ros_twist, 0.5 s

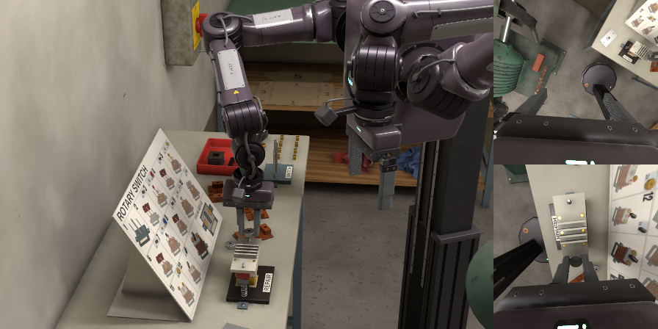R 384 -20 120, 0 0 -100, 91 -41 0, 24. L 285 387 446, 0 0 -100, 0 -100 0, 110. Base. Camera 767 1374 1068, -23 -85 -47, -96 27 -2

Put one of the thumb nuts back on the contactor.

right_twist: {linear: {x: -0.001, y: -0.001, z: -0.010}, angular: {x: 0.00, y: 0.00, z: 0.00}}
right_gripper: {position: 0.000}
left_twist: {linear: {x: 0.000, y: 0.000, z: 0.000}, angular: {x: 0.00, y: 0.00, z: 0.00}}
left_gripper: {position: 0.110}
cmd_vel: {linear: {x: 0.000, y: 0.000}, angular: {z: 0.000}}
